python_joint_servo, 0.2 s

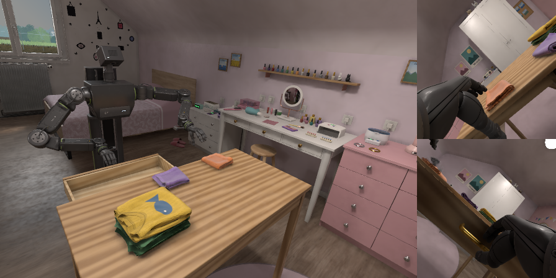R joints 21 50 -75 126 -51 -73 95, 440 -141 740, 69 1 -72, 72 1 69, 27, tips 13 21 104, 16 60 105, 4 60 105, -11 60 102, -23 59 92. L joints 88 63 -108 104 0 -40 98, 637 296 861, 57 0 -82, -82 0 -57, 81, tips 12 9 104, 18 -85 106, 3 -87 106, -11 -88 102, -24 -87 87. Torso joints 603. Base. Camera 1576 -502 1387, -68 64 -37, 66 75 8
right.servo_j([0.360, 0.870, -1.308, 2.208, -0.887, -1.273, 1.653])
right.gripper.move(0.027)
right.move_thumb(0.013, 0.021, 0.104)
right.move_index(0.016, 0.060, 0.105)
right.move_middle(0.004, 0.060, 0.105)
right.move_ring(-0.011, 0.060, 0.102)
right.move_little(-0.023, 0.059, 0.092)
left.servo_j([1.532, 1.103, -1.879, 1.823, -0.005, -0.705, 1.709])
left.gripper.move(0.081)
left.move_thumb(0.012, 0.009, 0.104)
left.move_index(0.018, -0.085, 0.106)
left.move_middle(0.003, -0.087, 0.106)
left.move_ring(-0.011, -0.088, 0.102)
left.move_little(-0.024, -0.087, 0.087)
torso.move(0.603)
base.move(0.000, 0.000, 0.000)

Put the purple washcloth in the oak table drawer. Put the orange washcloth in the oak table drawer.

right.servo_j([0.317, 0.889, -1.268, 2.281, -0.871, -1.288, 1.601])
right.gripper.move(0.058)
right.move_thumb(0.013, 0.002, 0.104)
right.move_index(0.017, 0.077, 0.105)
right.move_middle(0.004, 0.078, 0.105)
right.move_ring(-0.011, 0.075, 0.103)
right.move_little(-0.023, 0.076, 0.092)
left.servo_j([1.531, 1.102, -1.879, 1.822, -0.007, -0.705, 1.710])
left.move_thumb(0.013, 0.008, 0.104)
left.move_index(0.018, -0.087, 0.105)
left.move_ring(-0.010, -0.088, 0.102)
left.move_little(-0.023, -0.086, 0.086)
